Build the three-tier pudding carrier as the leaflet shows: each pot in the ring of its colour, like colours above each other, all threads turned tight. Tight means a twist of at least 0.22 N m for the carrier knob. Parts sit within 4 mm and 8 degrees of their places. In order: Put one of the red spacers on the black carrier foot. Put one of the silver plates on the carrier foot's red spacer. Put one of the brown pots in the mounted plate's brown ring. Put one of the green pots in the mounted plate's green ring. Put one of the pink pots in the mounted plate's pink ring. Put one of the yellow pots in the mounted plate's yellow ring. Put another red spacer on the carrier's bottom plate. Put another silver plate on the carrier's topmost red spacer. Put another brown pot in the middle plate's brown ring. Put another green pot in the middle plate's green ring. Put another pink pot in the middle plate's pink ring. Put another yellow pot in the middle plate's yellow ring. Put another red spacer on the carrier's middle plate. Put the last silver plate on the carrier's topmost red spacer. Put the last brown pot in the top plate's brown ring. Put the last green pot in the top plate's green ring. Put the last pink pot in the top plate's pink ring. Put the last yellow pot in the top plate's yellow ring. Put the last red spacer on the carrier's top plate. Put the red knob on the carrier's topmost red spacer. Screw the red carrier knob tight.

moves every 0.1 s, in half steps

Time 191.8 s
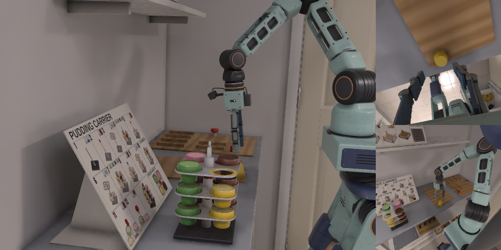C512 R545593604515599496525500597074e600468635

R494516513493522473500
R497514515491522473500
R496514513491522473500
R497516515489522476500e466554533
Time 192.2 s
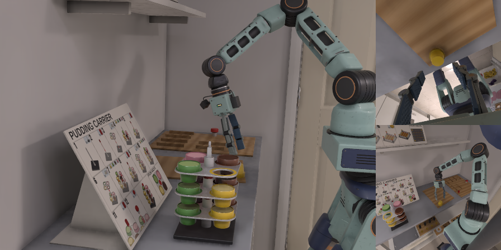C512 R544596608533593485541500591074e590479642

R494516513489522476500e470556534
R497514515487524476500
R494514513485524476500
R494514513486522478500
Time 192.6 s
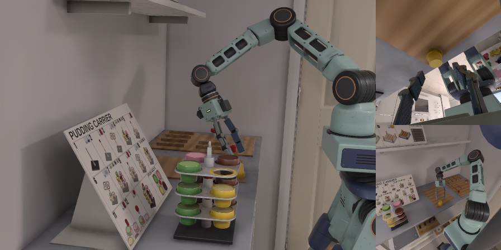C512 R543599611545583468557500582074e584491649

R494516513484522479500
R494516511484522479500
R496516513482522479500
R496514513480522480500
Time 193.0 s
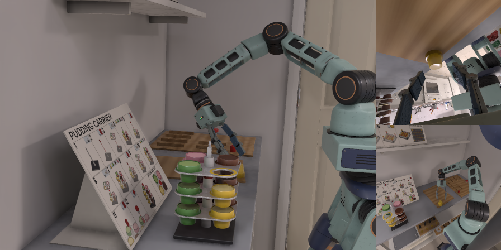C512 R542602614551570450570500572074e580504655

R494514513480522481500
R492514514480522481500
R494514513480522483500
R496514513479520486500
